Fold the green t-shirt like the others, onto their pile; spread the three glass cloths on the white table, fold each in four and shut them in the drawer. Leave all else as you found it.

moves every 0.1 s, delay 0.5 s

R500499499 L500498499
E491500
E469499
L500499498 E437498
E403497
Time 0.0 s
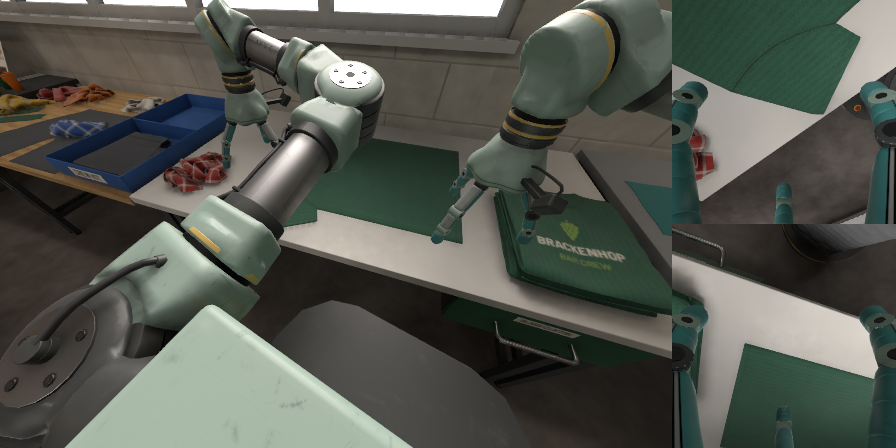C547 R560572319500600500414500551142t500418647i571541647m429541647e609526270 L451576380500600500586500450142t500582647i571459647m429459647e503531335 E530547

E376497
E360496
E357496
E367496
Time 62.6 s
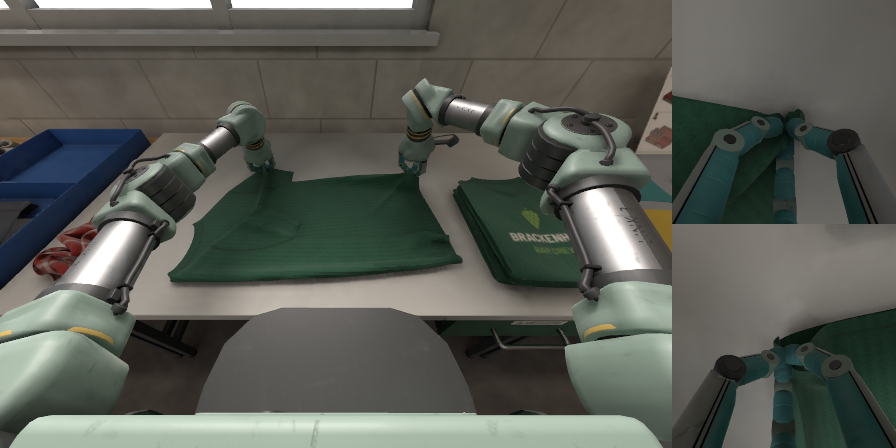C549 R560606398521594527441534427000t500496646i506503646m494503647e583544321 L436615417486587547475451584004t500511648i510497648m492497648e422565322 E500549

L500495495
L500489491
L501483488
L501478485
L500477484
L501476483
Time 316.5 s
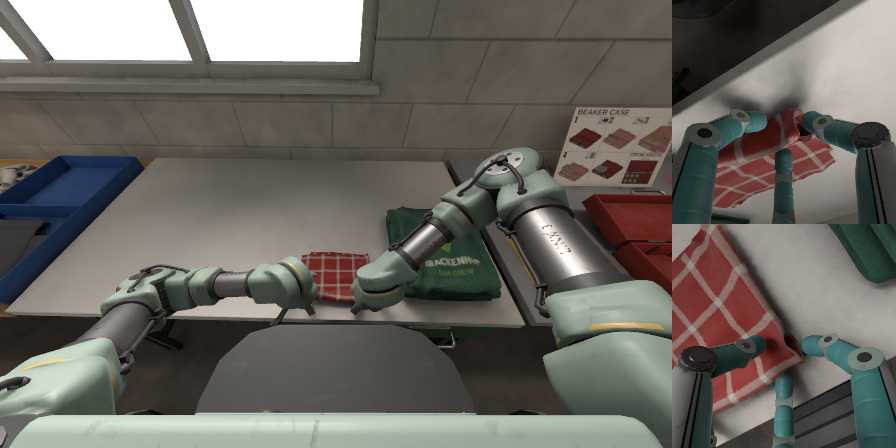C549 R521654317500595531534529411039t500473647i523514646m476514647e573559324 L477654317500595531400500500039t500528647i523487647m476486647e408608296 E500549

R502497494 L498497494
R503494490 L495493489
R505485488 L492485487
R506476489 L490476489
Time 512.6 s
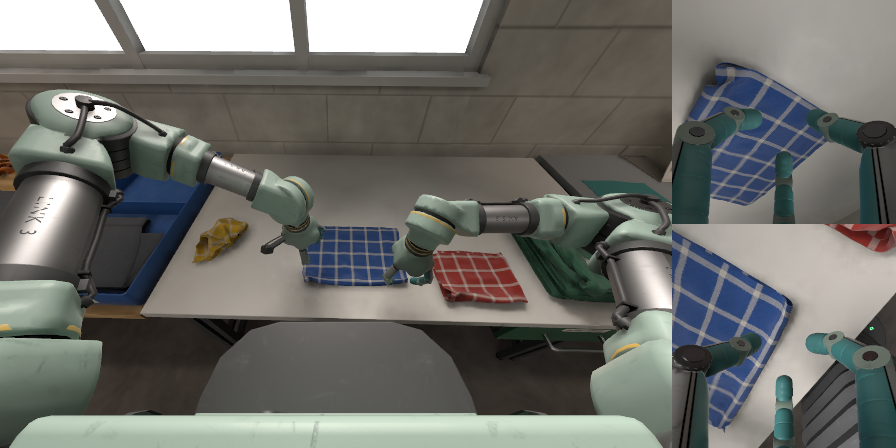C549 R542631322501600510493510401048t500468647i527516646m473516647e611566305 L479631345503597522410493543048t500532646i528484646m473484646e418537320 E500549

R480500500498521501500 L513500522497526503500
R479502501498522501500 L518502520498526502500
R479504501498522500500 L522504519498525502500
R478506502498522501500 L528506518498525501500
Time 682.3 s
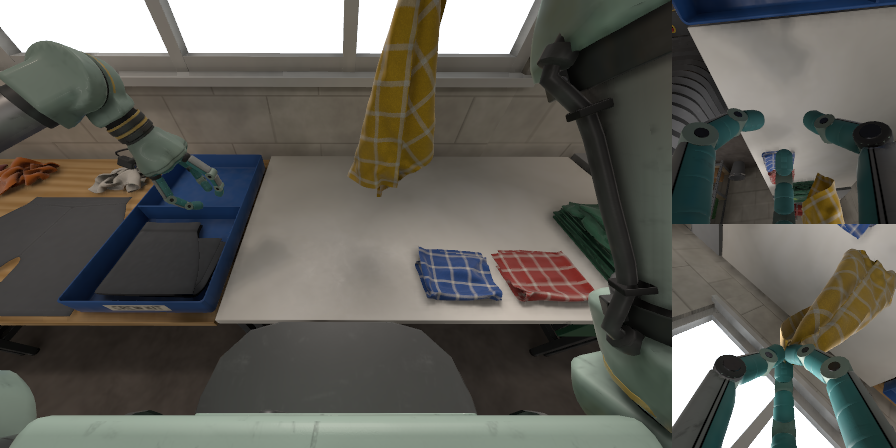C549 R530486363547579539412546513000t500493647i506505648m492504649e526488293 L428583345534594506459509591042t500529646i525485647m475486647e370544284 E500549

hold
hold
hold
hold
hold
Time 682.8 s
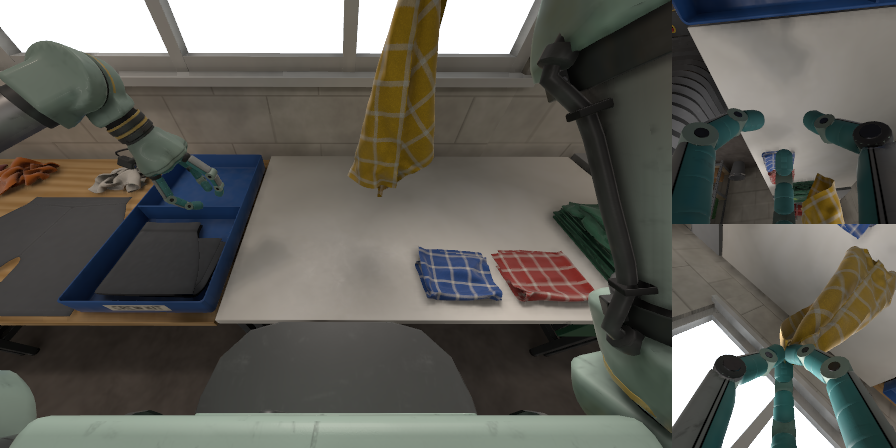C549 R530486363547579539412546513000t500493647i506505648m492504649e526488293 L428583345534594506459509591042t500529646i525485647m475486647e370544284 E500549

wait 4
R502496497e499497502 L501494499e502495502
R502488497e499490502 L501486499e502488502
R502478496e498481502 L501476499e502478503
R502469496e498475501 L501468498e502472503
R502465496e498471500 L502463498e502468503
R502466497e499470501 L502464498e502468503
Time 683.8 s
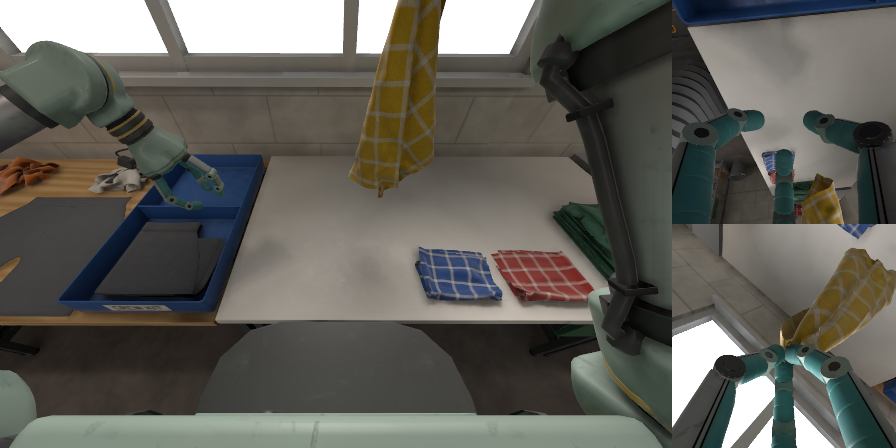C549 R530486363547579539412546513000t500493647i506505648m492504649e526488293 L428583345534594506459509591042t500529646i525485647m475486647e370544284 E500549

R502469497e500471502 L501468499e502470503
R501477498e502473504 L501476499e501474502
R501486498e502483504 L501486499
hold
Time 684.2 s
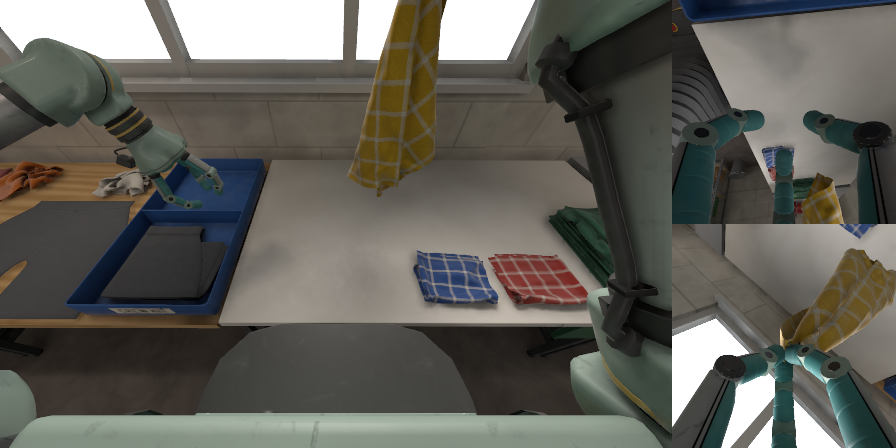C549 R531486362547579540412546513000t500493647i506505648m492504649e526489293 L428582345534594506459509591042t500529646i525485647m475486647e370545284 E500549

hold
hold
hold
hold
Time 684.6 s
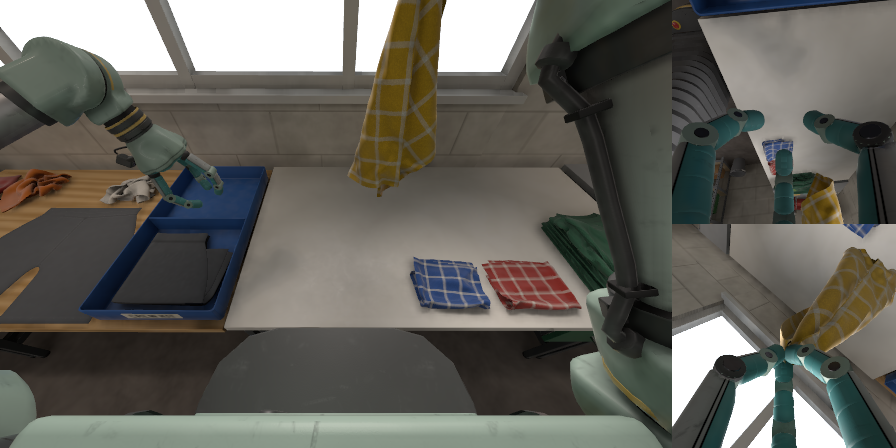C548 R530486363547579540412546513000t500493647i506505648m492504649e526489293 L428582345534594506459509591042t500529646i525485647m475486647e370544284 E500549

L503499497502500498500
L506501495505499495500
L510504492509497490500
L513505491512495486500
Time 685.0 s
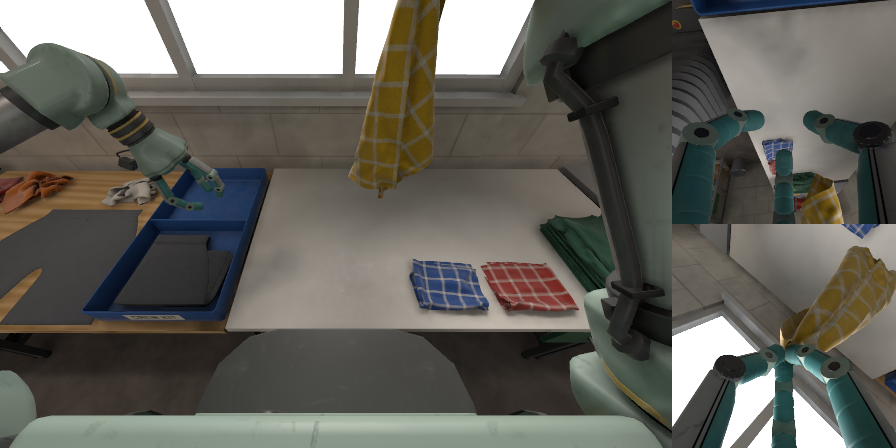C549 R530486363547579539412546513000t500493647i506505648m492504649e526488293 L428583345534594506459509591042t500529646i525485647m475486647e370544284 E500549

L516506489514495484500
L519506489514495483500
L522507489514495483500
L524507490515494483500
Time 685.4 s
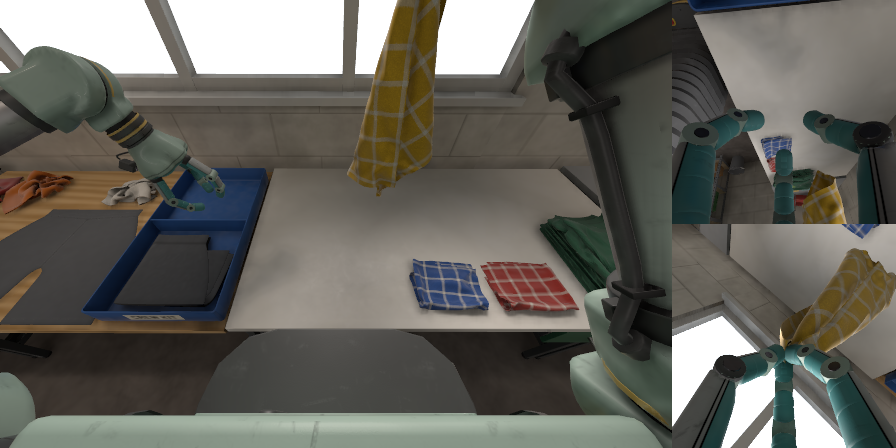C549 R530486363547579539412546513000t500493647i506505648m492504649e526488293 L429584344537593509459508591042t500529646i525485647m475486647e369544283 E500549

L525508491515494483500
L526508491515494483500
L527508491515494483500
L527507491515494483500
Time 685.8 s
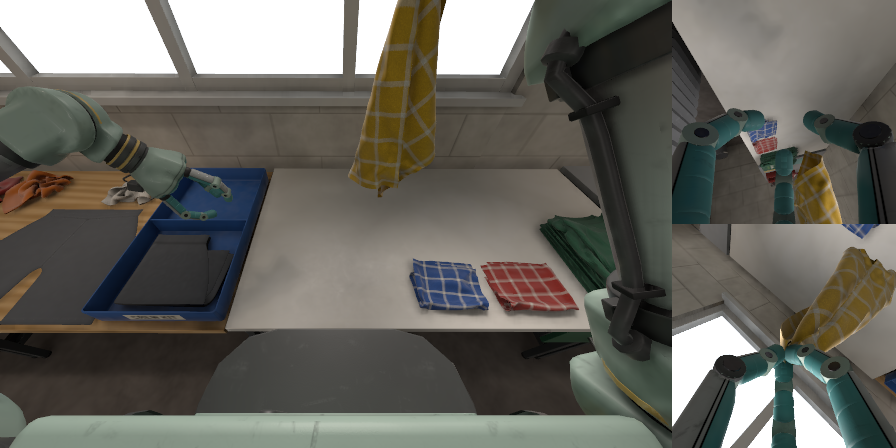C548 R530486363547579539412546513000t500493647i506505648m492504649e526488293 L435586342551582524454502589042t500529646i525485647m475486647e364551274 E500549

L526506492516494486500
L523505493516494490500
L521504494516494493500
L521504494515494494500
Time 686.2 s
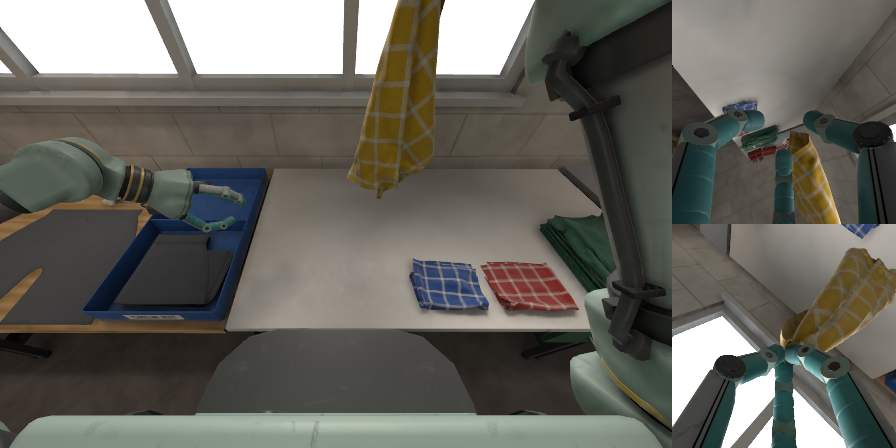C548 R530486363547579539412546513000t500493647i506505648m492504649e526488293 L443589340563567540448497586042t500529646i525485647m475486647e360556264 E500549

L521504494515494494500
L523505493516494494500
L526505493518493494500
L528505494519491494500
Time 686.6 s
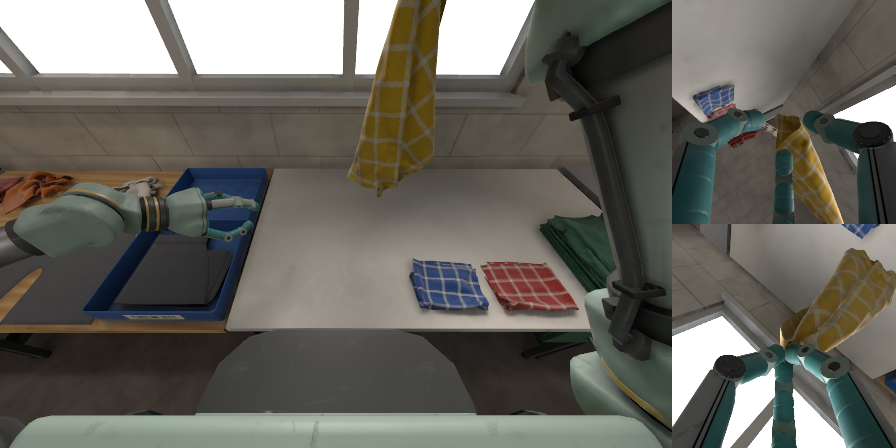C548 R530486363547579539412546513000t500493647i506505648m492504649e526488293 L450591339568549555442491581042t500529646i525485647m475486647e359560259 E500549

L529505495521490493500e523569503
L530505496521490492500e530575499
L531505495521490492500
L531505495521490493500
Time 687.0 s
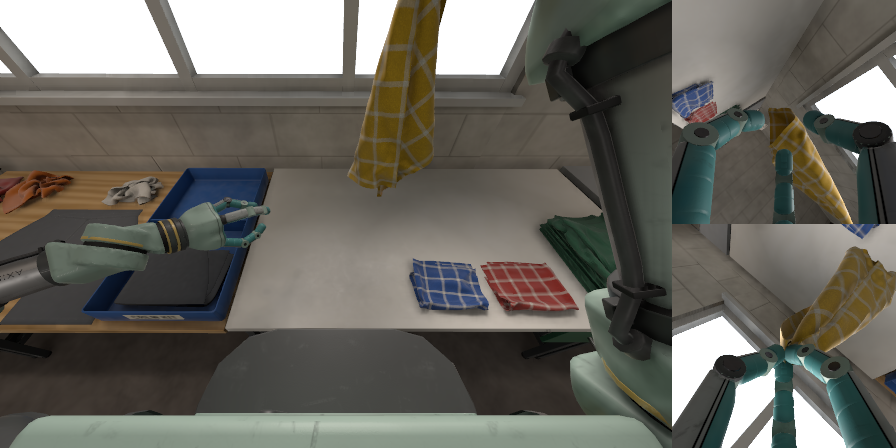C548 R530486363547579539412546513000t500493647i506505648m492504649e526488293 L457593337566535566436482574042t500529646i525485647m475486647e359567259 E500549

L531505495521489493500
L530505495521489493500
L530505496520490493500
L530505496520490493500
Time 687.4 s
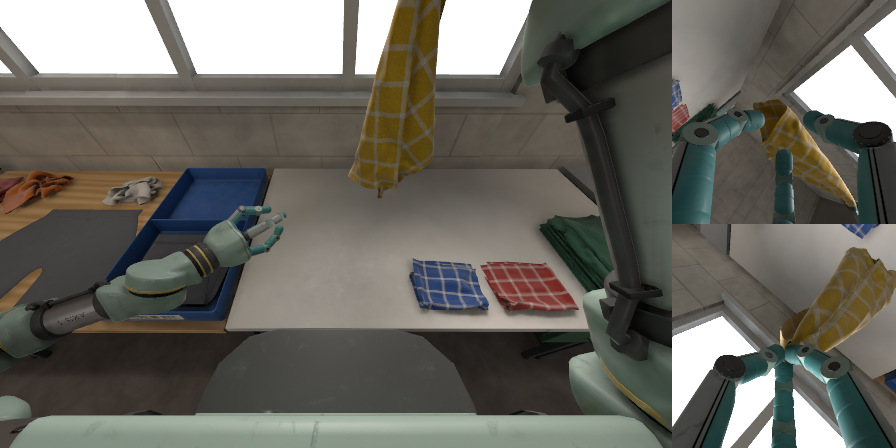C548 R530486363547579539412546513000t500493647i506505648m492504649e526488293 L466595337561514578427472563042t500529646i525485647m475486647e366587260 E500549

L529504497520490493500
L531503497520490494500
L535502498519490495500
L542501500518490497500
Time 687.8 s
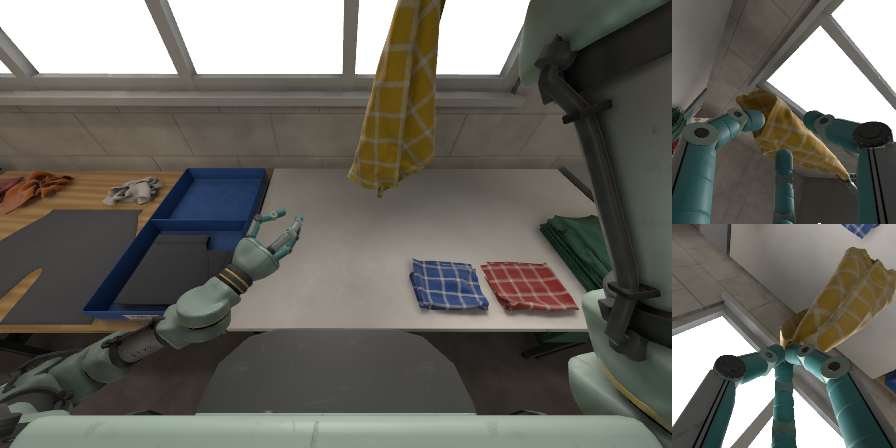C548 R530486363547579539412546513000t500493647i506505648m492504649e525488293 L475596336552491585419465546042t500529646i525485647m475486647e381613256 E500549

L548500501517490498500
L552497502517489498500
R502500498 L554495504518489498500
L553493504519489498500e555503536
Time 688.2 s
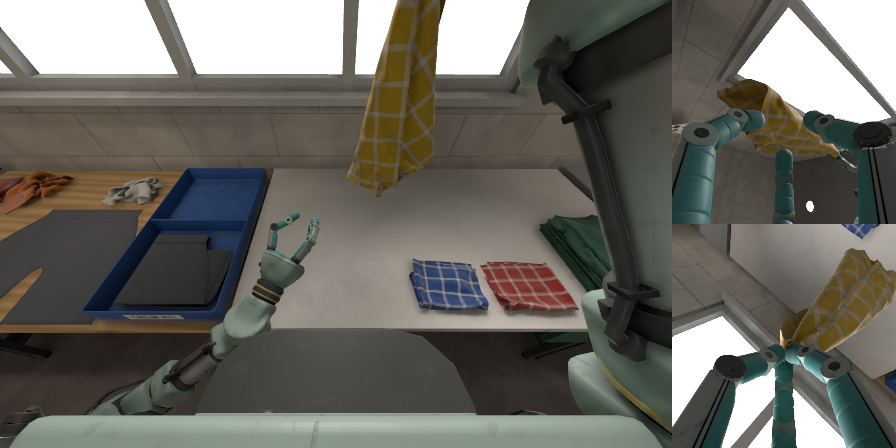C548 R530486363547579539412546513000t500493647i506505648m492504649e525488293 L484597335541468585412464529042t500529646i525485647m475486647e403632245 E500549

L550492504519489498500e548497544
L549489504517490499500e544492547
L548486506513491500500e543489547
L543484507509492501500e540488540
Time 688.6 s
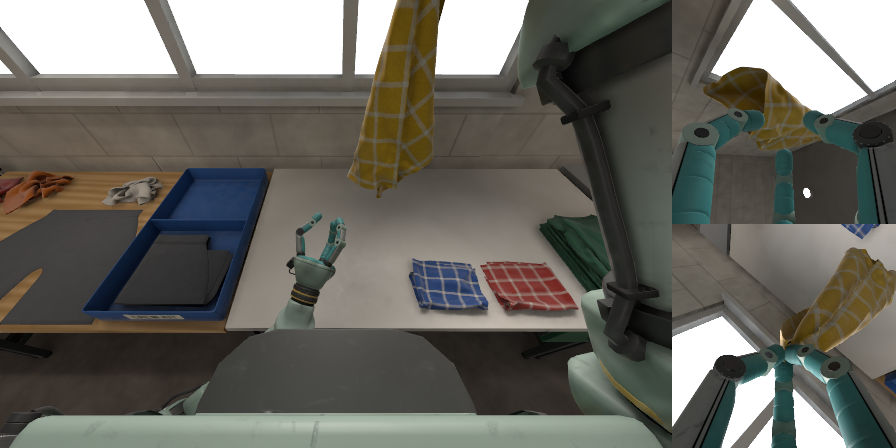C548 R530486363547579540412546513000t500493647i506505648m492504649e525488294 L498597336530451582408463511042t500529646i525485647m475486647e425641243 E500549

L534484507507494501500
L523487505504495501500
hold
L505495500501499500500
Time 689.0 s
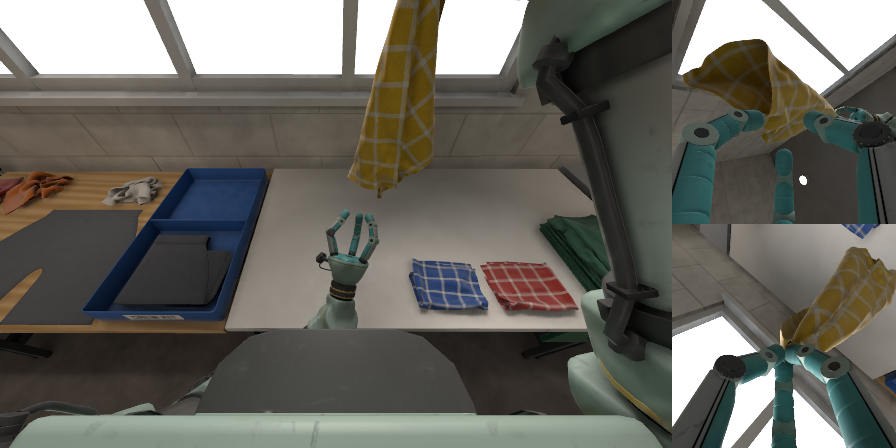C548 R530487363547579539412546513000t500493647i506505648m492504649e525488293 L514595338519435574407464493042t500529646i525485647m475486647e442641256 E500549

hold
hold
hold
hold
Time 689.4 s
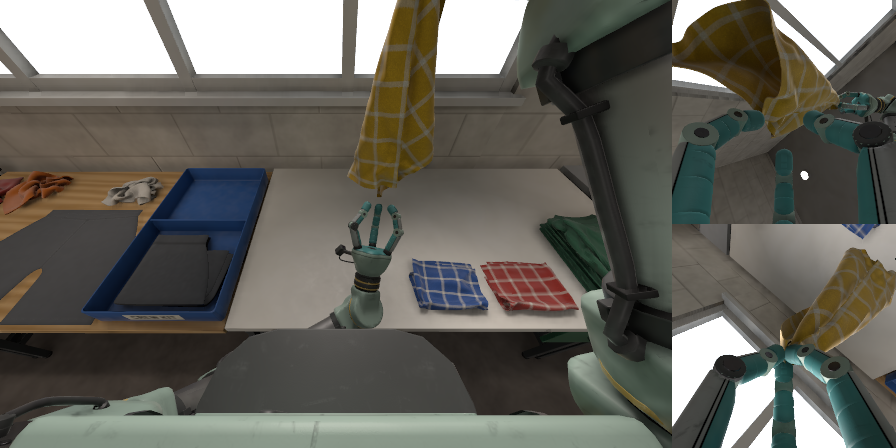C549 R530486363547579540412546513000t500493647i506505648m492504649e524488293 L524590340514430570408465483042t500529646i525485647m475486647e453638266 E500549

hold
L499499499
hold
hold
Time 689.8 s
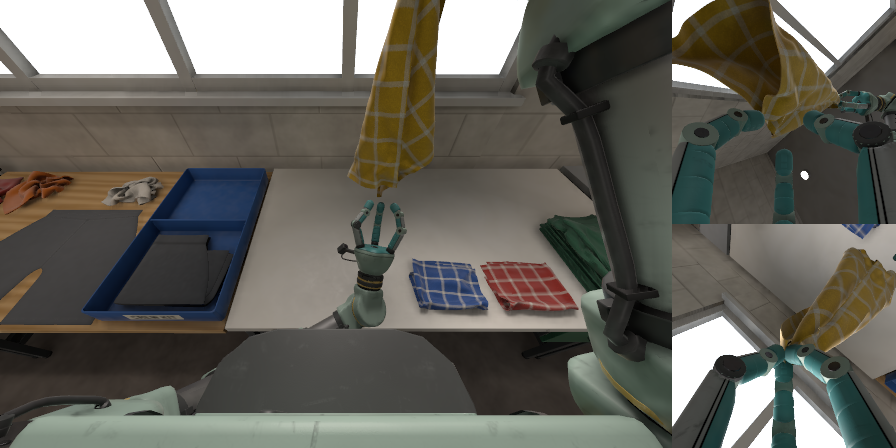C548 R530486363547579540412546513000t500493647i506505648m492504649e524488293 L525590340514429569408465483042t500529646i525485647m475486647e455637267 E500549

hold
L499499499
L499498501
L499496503
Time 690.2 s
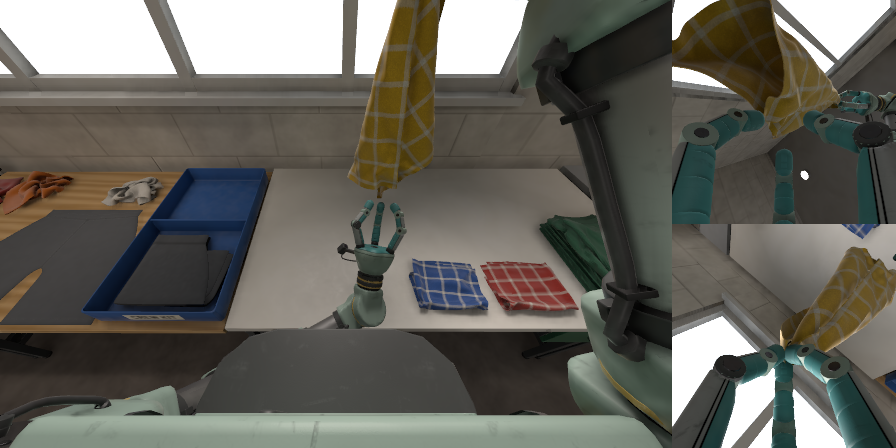C548 R530486363547579540412546513000t500493647i506505648m492504649e524488293 L525590340514429569408465483042t500529646i525485647m475486647e455637267 E500549

L498493506
L498492509
L498491510
L498491512
L499491512
L499492513
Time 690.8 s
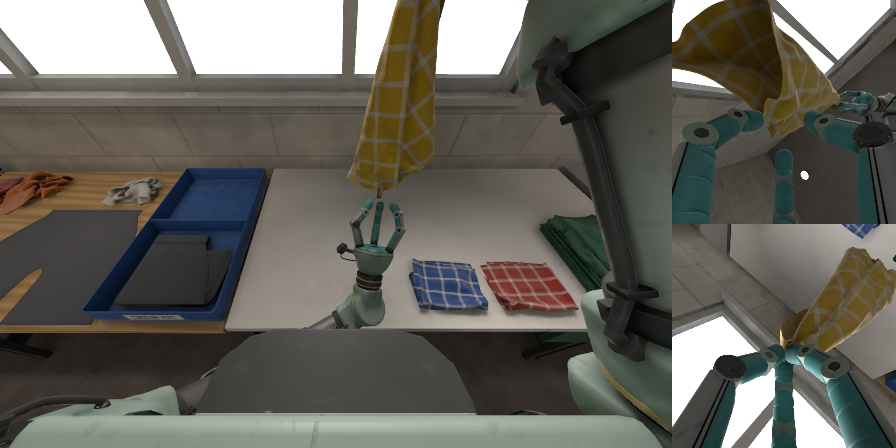C548 R530486363547579540412546513000t500493647i506505648m492504649e524488293 L525590341514430569408465483042t500529646i525485647m475486647e455637267 E500549

L500493513
L501493513
L502492511
L502490508
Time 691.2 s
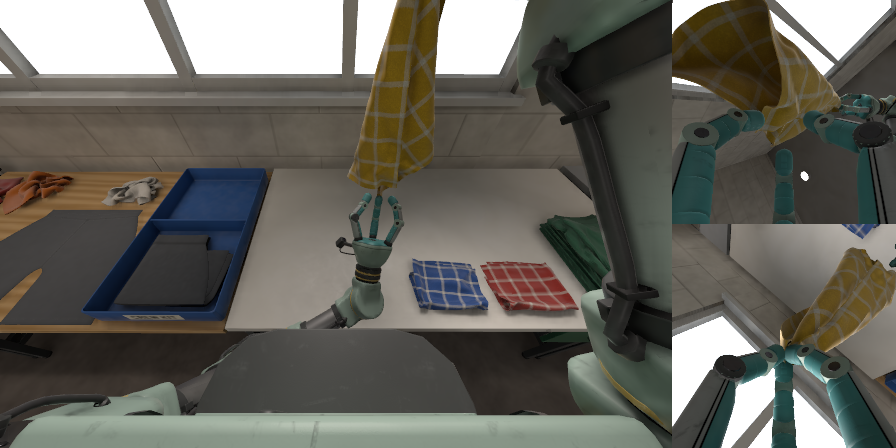C548 R530486363547579540412546513000t500493647i506505648m492504649e524488293 L524587345514429569408465483042t500529646i525485647m475486647e455636270 E500549

L503488504
L503486501
L503487499
L503489498
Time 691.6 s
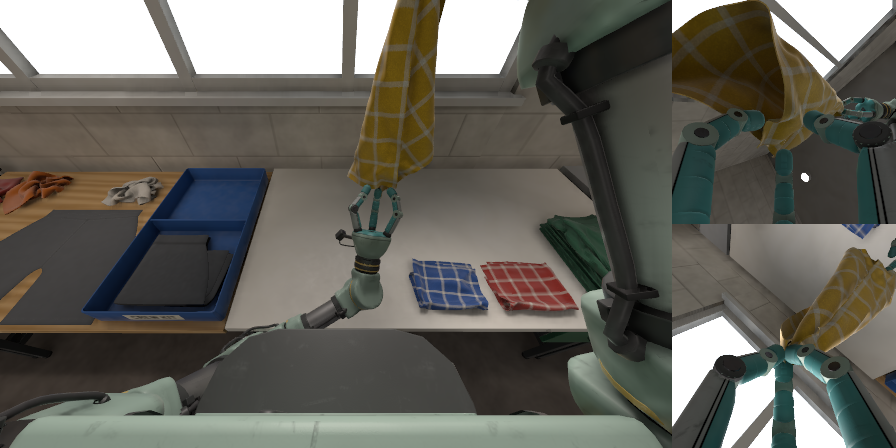C548 R530486363547579540412546513000t500493647i506505648m492504649e524488293 L524585349514429569408465483042t500529646i525485647m475486647e455635273 E500549

L502492498
hold
hold
hold
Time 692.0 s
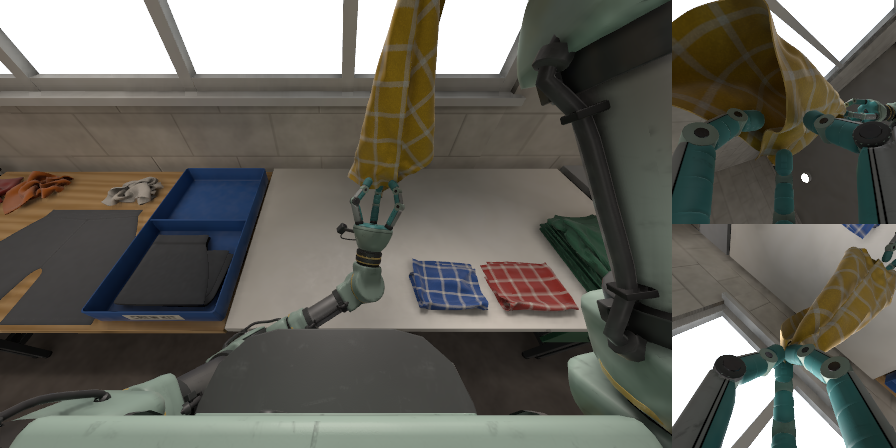C549 R530486363547579540412546513000t500493647i506505648m492504649e524488293 L525582351514429569408465483042t500529646i525485647m475486647e457633275 E500549

hold
Lt500495500i495503500m505503500
hold
Lt500495500i495503500
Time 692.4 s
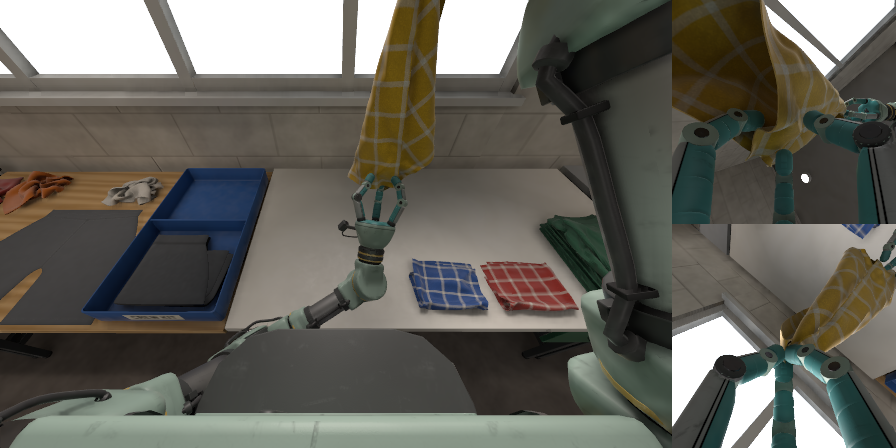C548 R530486363547579540412546513000t500493647i506505648m492504649e524488293 L526580351514430570408465483042t500529646i525485647m475486647e458633275 E500549

Lt500495500i495503500m505503500
Lt500495500i495503500m505503500
Lt500495500i495503500m505503500
Lt500495500i495503500m505503500
Lt500495500i495503500m505503500
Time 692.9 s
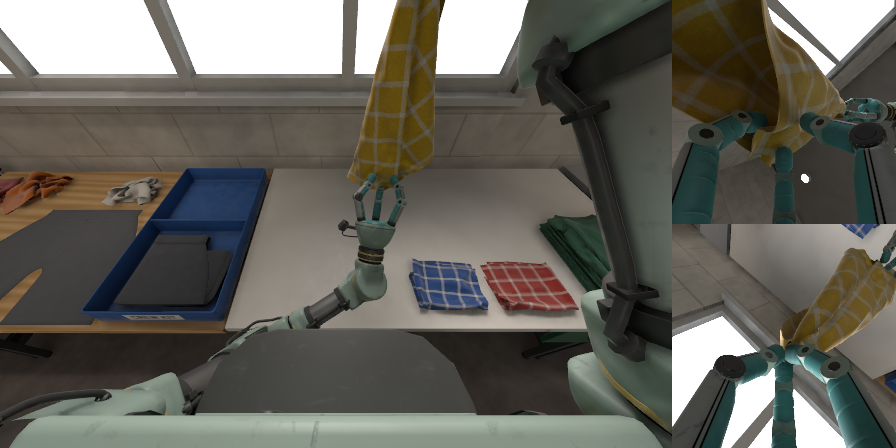C548 R530486363547579540412546513000t500493647i506505648m492504649e524488293 L526580351514429569408465483033t500525646i521487647m479488647e458633275 E500549

Lt500495500i495503500m505503500
Lt500495500i495503499m505503499
Lt500495500i495503499m505503499
Lt500495500i495503500m505503500
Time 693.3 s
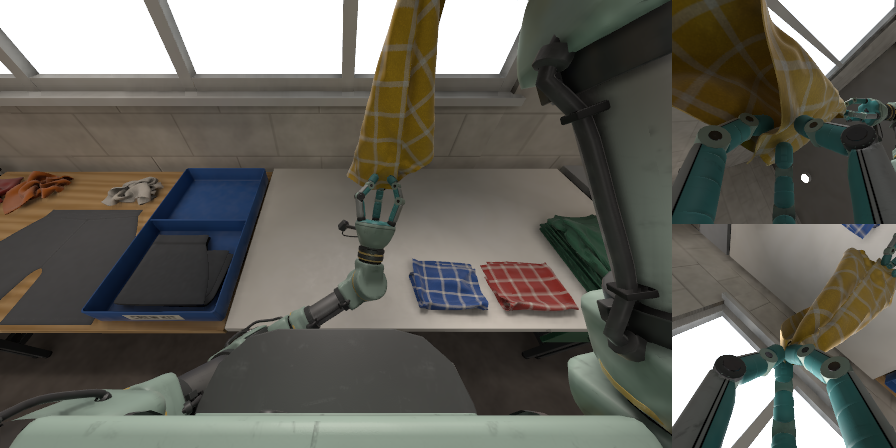C548 R530486363547579540412546513000t500493647i506505648m492504649e524488293 L526580351514429569408465483021t500519646i516491647m484491647e458633275 E500549

Lt500495500m504502500
Lt500495500i496503500m504502500
Lt500495499i494504499m506503499
Lt500494499i493504499m506503499
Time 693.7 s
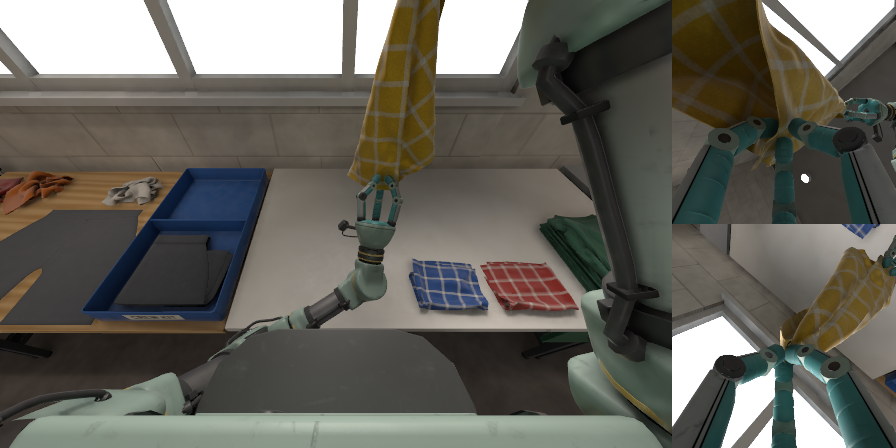C548 R530486363547579540412546513000t500493647i506505648m492504649e524488293 L526580351514430569408465483008t500513647i510494647m490494647e458633275 E500549

Li497502498m507504499
Lt500492496i489506494m510505494
Lt500481489i476514483m524513483
Lt500473482i466521471m533519471
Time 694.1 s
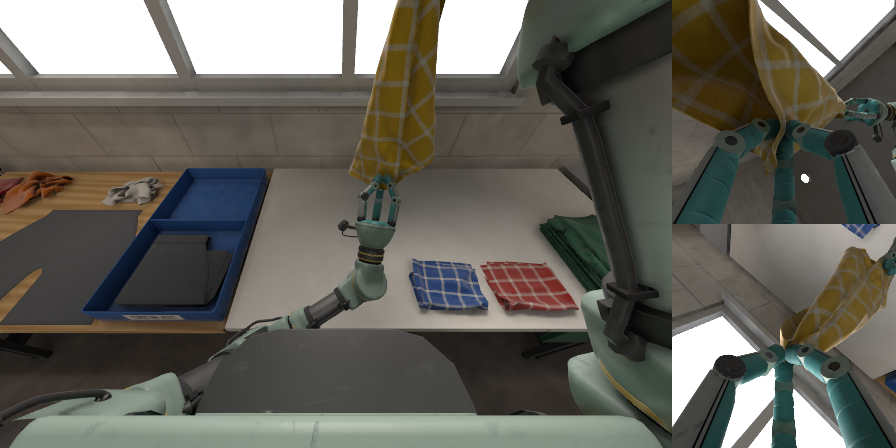C548 R530486363547579540412546513000t500493647i506505648m492504649e524488293 L526580351514430569408465483001t500508648i508495649m492496648e458633275 E500549

Lt500471480i463522467m536520467
Li464522467
L501499499
hold
hold
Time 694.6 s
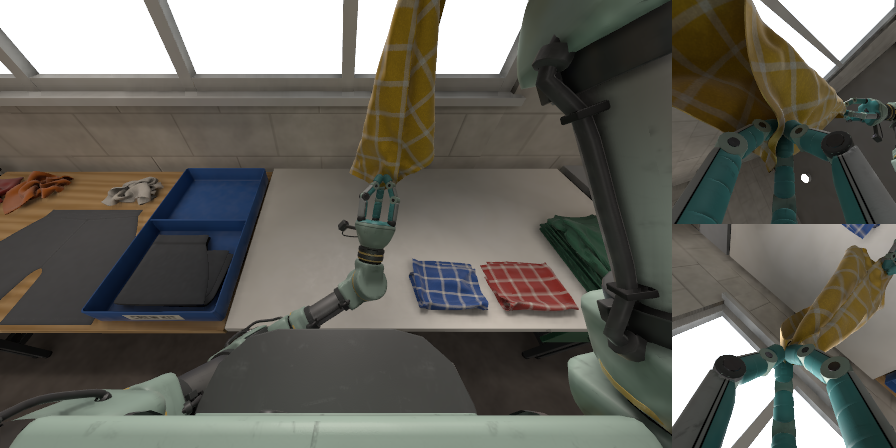C548 R530486363547579540412546513000t500493647i506505648m492504649e524488293 L526580351514430569408465483000t500507648i507495649m493497649e458633275 E500549

L501498498
hold
hold
L501499499
hold
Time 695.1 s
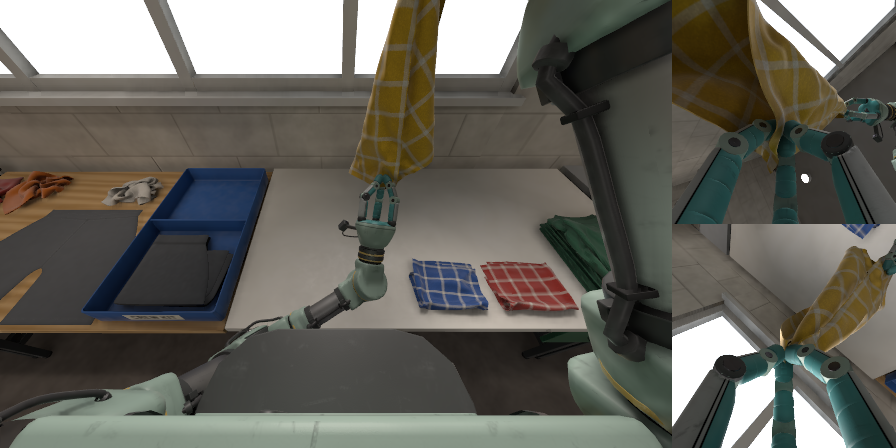C548 R530486363547579540412546513000t500493647i506505648m492504649e524488293 L526580351514430570408465483000t500507648i507495649m493499648e458633275 E500549

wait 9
R501501499500499500500 L499498497499502500500
R501502501500498500500 L499498495497504500500
R501503505500496500500 L497498492494507499500
R501504507500494500500 L496498489492509498500
R501505509501493500500 L494498488490511498500
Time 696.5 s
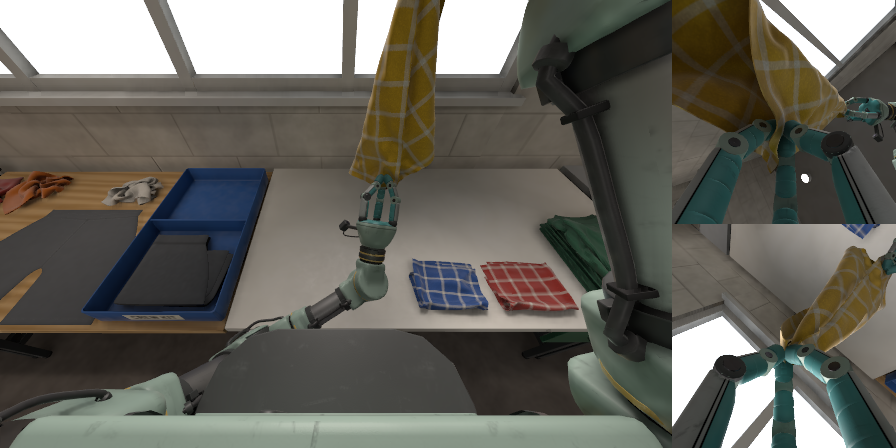C548 R530486363547579540412546513000t500493647i506505648m492504649e524488293 L526580351514430569408465483000t500507648i507495649m493499648e458633275 E500549

R501507510501492500500 L492498488490512498500
R502508510501492501500 L491498488490512498500
R502509510500493501500 L490498489490512498500
R502509510500493501500 L489498490490512498500
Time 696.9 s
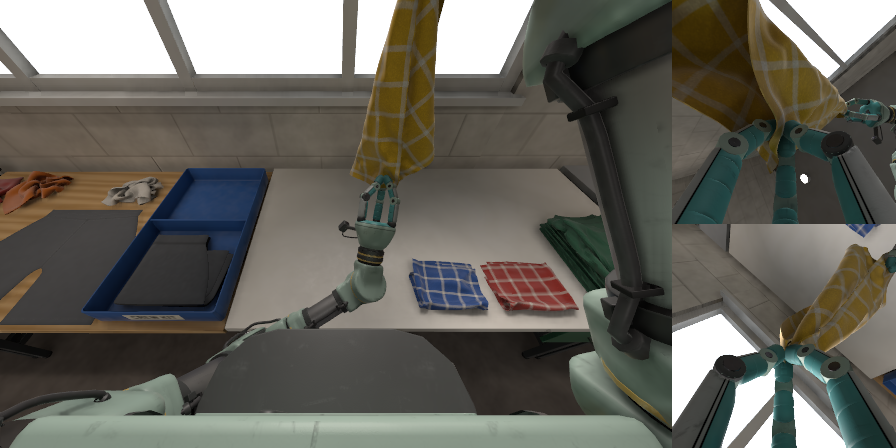C549 R530487364546579541412546511000t500493647i506505648m492504649e526488294 L526580350517432572407465489000t500507648i507495649m493499648e457634274 E500549

R501510511500493500500 L487498491490512498500
R501510510500493500500 L487497492490511498500
R501510510500492500500 L487498492490511498500
R502509509500493500500 L487497493490511498500
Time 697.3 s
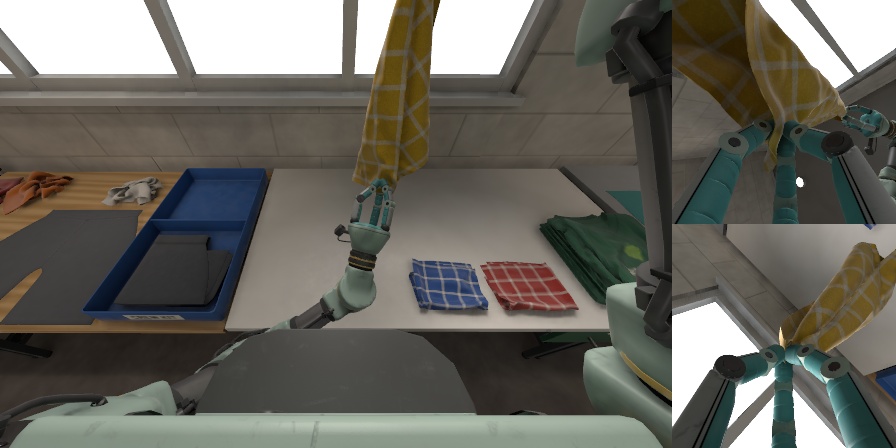C548 R530489369543579545411546504000t500493647i506505648m492504649e534486295 L524580347525440576406466505000t500507648i507495649m493499648e451636270 E500549

R503509508501493500500 L486498494489511499500
R503511508500493500500 L485498494489511499500
R504512508500493500500 L484499495488511499500
R505513508500493500500e517503506 L483500495488511499500
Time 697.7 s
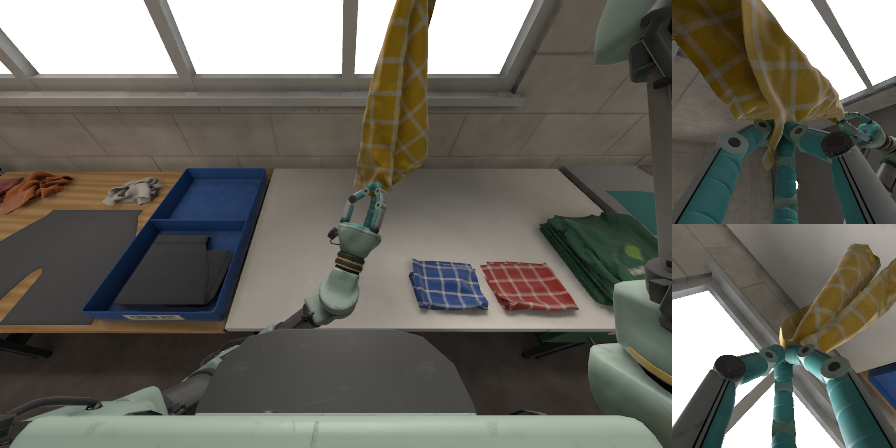C548 R531493373539579548411546497000t500493647i506505648m492504649e540486296 L520580345534449579407470521000t500507648i507495649m493499648e445638266 E500549

R505512508500493500500e516505506 L483500495488510500500
R505513507500493500500 L481500495488510500500
R505514507500493499500 L480499495488510500500
R506515507500493499500 L479499496488511499500
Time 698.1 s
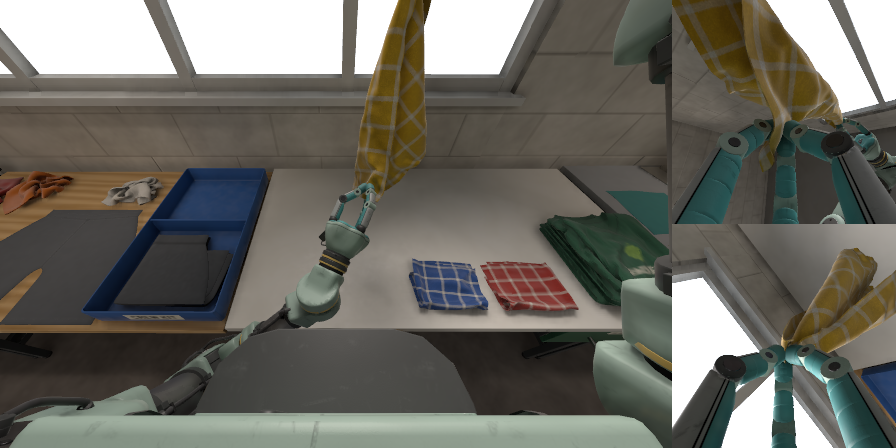C548 R531496377535579551412546490000t500493647i506506648m492504649e546487298 L516580343543458580410475535000t500507648i507495649m493499648e437637267 E500549

R506516507500493500500 L478499497488511499500
R506516506499493500500 L478499498489511499500
R506515506499493500500 L478499498489510499500
R505517505499492500500 L477498499488508501500
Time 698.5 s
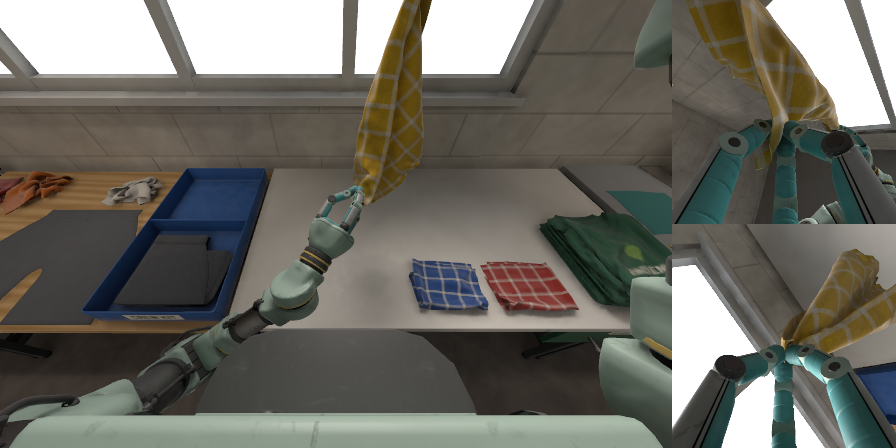C548 R533501380531579553413546483000t500493647i506506648m492504649e552488300 L510580342552468579415481549000t500507648i507495649m493499648e425633271 E500549

R506517505500491499500 L476498500487507503500
R506518505500491499500 L475496501487506506500
R507520505499490499500 L474496502487505507500
R507521505499490500500 L472495504487504508500
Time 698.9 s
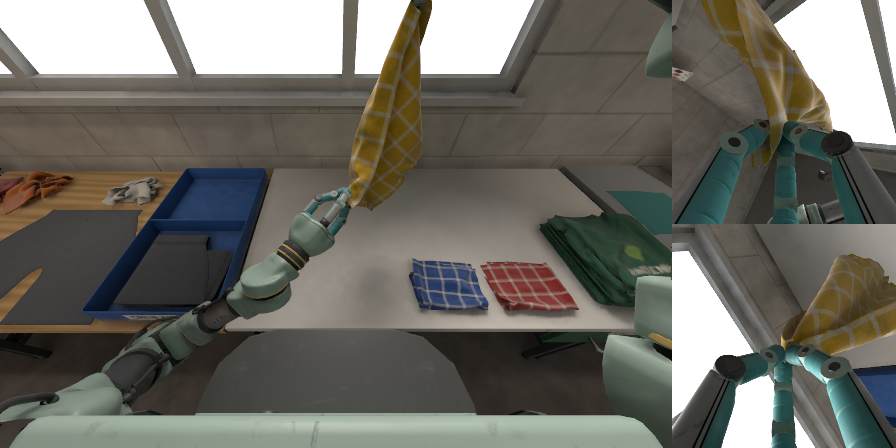C549 R534506383528579555415547476000t500493647i506506648m492504649e559490302 L503581341561478576421490561000t500507648i507495649m494499648e410626274 E500549

R507522504499490500500 L471495506487504508500
R507522504499490500500 L471494507487504508500
R506522504499490500500 L471494508487504508500
R506523503498490500500 L471493509486504508500
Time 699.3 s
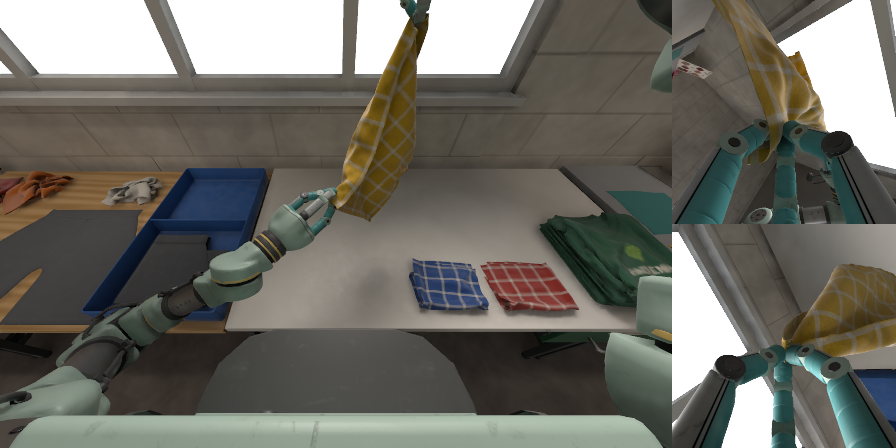C549 R536512385523579557418547468000t500493647i506506648m492504649e566493304 L496581341568491573426496568000t500507648i507495649m494499648e396616278 E500549

R506522502498490500500 L471493510486504508500
R506522501498490500500 L472492510486503508500
R505523501498489499500m535486469 L473493511487503508500
R505523500499490499500 L473492512488501509500
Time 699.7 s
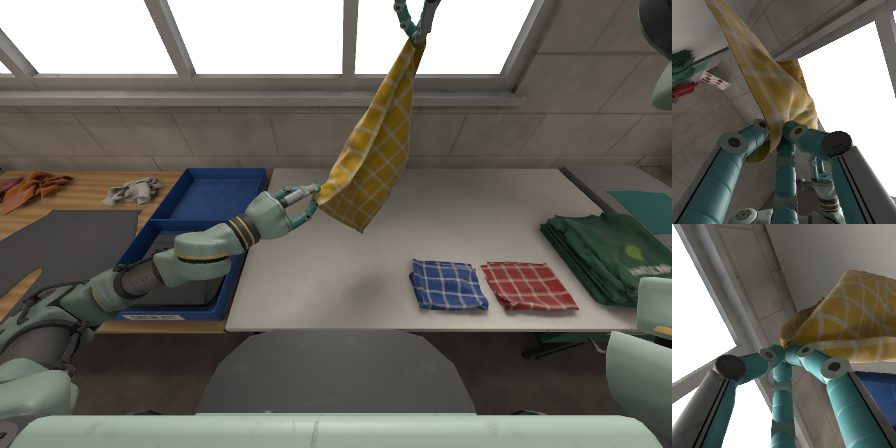C549 R538520387517580558422547458000t500493647i506506648m492503649e573498306 L486580343571507570430500571000t500507648i507495649m494499648e383599281 E500549

R505524499499490499500e517517504 L474491513490500510500
R505524497499490499500 L474490514491498512500
R505525497499490499500 L475489515492497513500
R504526497499490499500 L476489517492496513500
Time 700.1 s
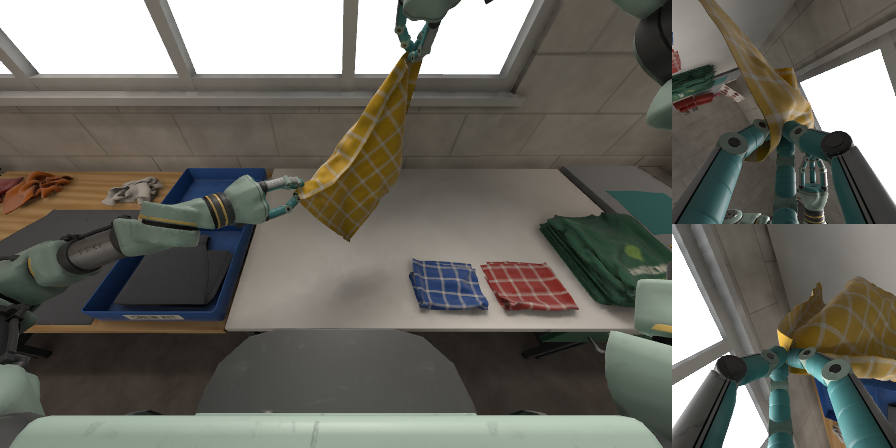C548 R539527389511581558428547449000t500495646i504509648m493498647e580504308 L477579347572524565432505574000t500506647i507495649m494499648e372579281 E500549

R504526497499490499500 L477489519492496513500
R504525497499490499500 L478489520492496513500
R504525496498490499500 L480488521492496514500
R503524496498490499500 L483488521492496514500
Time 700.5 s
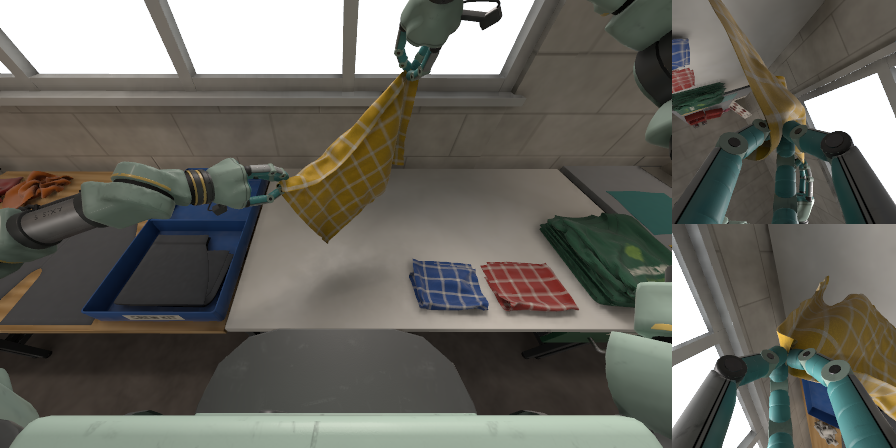C549 R540536389505581558435547440000t500495646i503509648m492499648e586509309 L468577351568539562431506573000t500506647i507495649m494499648e368565280 E500549

R502523495499490499500 L485488521492496514500
R502524495499490498500 L486488523492496513500
R502526494499490498500 L487487526492495513500
R502527492498491498500 L487487528492494513500
